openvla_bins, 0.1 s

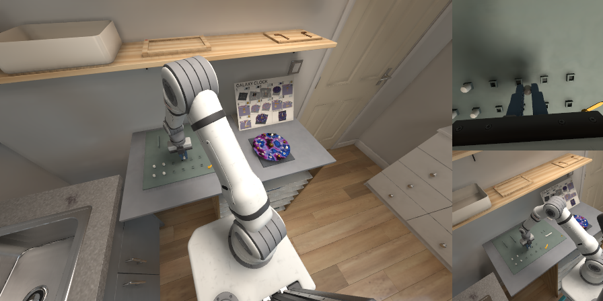R -231 35 830, -1 64 77, 96 -21 18, 12. Base. Head -21 50. Camera 705, 0 -65 -76

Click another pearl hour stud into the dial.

146 125 127 128 128 128 1 128 128 128 128 128
